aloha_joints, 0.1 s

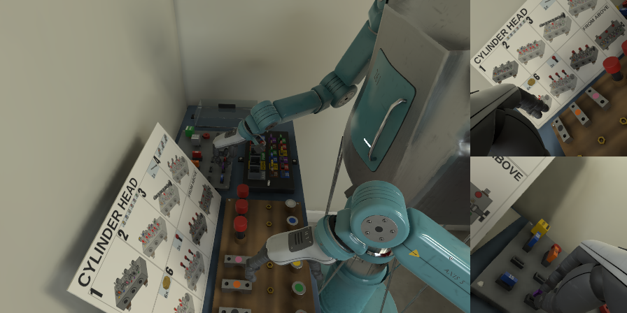R joints 14 18 -38 96 -11 -64 50, 468 -147 31, 10 -1 -100, 99 -10 10, 0, tips 15 40 124, 16 55 125, 6 44 68. L joints -20 28 1 144 15 -82 22, 306 274 147, -3 0 -100, -100 0 3, 96, tips 15 12 123, 21 -106 124, 4 -106 125. Torso joints 417. Base. Camera 374 547 647, 6 -76 -64, -100 -8 0
[-0.352, 0.492, 0.022, 2.510, 0.270, -1.438, 0.382, 1.00, 0.015, 0.012, 0.123, 0.021, -0.106, 0.124, 0.004, -0.106, 0.125, 0.250, 0.308, -0.666, 1.681, -0.188, -1.123, 0.880, 0.00, 0.015, 0.040, 0.124, 0.016, 0.055, 0.125, 0.006, 0.044, 0.068, 0.417, 0.000, 0.000, 0.000]

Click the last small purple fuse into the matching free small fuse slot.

[-0.352, 0.492, 0.022, 2.510, 0.270, -1.438, 0.382, 1.00, 0.015, 0.012, 0.123, 0.021, -0.106, 0.124, 0.004, -0.106, 0.125, 0.251, 0.309, -0.664, 1.692, -0.184, -1.134, 0.876, 0.00, 0.016, 0.049, 0.121, 0.017, 0.046, 0.122, 0.006, 0.044, 0.065, 0.417, 0.000, 0.000, 0.000]
